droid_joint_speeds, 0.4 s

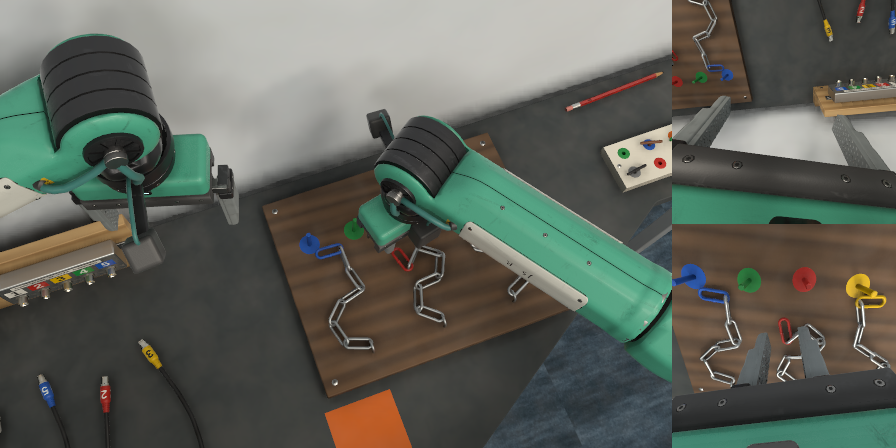R joints 87 47 -86 98 -92 91 22, 608 -256 62, 0 0 -100, 49 -87 0, 30. L joints 97 13 -73 86 -84 109 -106, 578 -6 246, 0 0 -100, 0 100 0, 110. Torso joints 534. Camera 327 -156 848, 36 -2 -93, -6 -100 0

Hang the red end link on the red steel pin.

[-0.03, -0.01, -0.01, 0.01, -0.02, -0.02, -0.31, 0.76, 0.00, 0.00, 0.00, 0.00, 0.00, 0.00, 0.00, 0.00, 0.000]
